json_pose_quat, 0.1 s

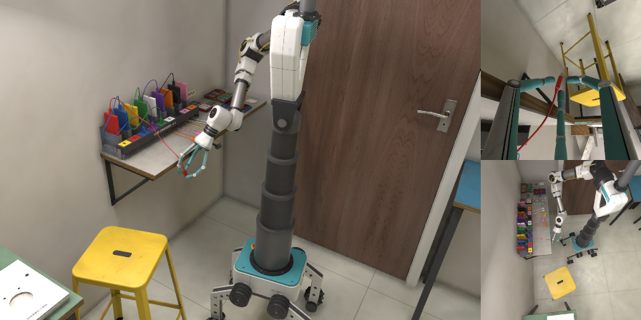R 419 8 760, 38 43 -82, -42 87 26, 28, tips 0 -21 200, 18 10 200, -17 10 199. Base. Camera -278 1327 1737, 27 -81 -52, -94 -34 4
{"arm": {"position": [0.419, 0.008, 0.760], "rotation": [0.237, -0.175, 0.938, 0.183], "gripper": 0.028, "thumb": [0.000, -0.021, 0.200], "index": [0.018, 0.010, 0.200], "middle": [-0.017, 0.010, 0.199]}, "base": [0.000, 0.000, 0.000]}

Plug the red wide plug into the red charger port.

{"arm": {"position": [0.418, 0.005, 0.761], "rotation": [0.253, -0.206, 0.929, 0.177], "gripper": 0.021, "thumb": [0.000, -0.015, 0.198], "index": [0.012, 0.007, 0.198], "middle": [-0.011, 0.007, 0.197]}}
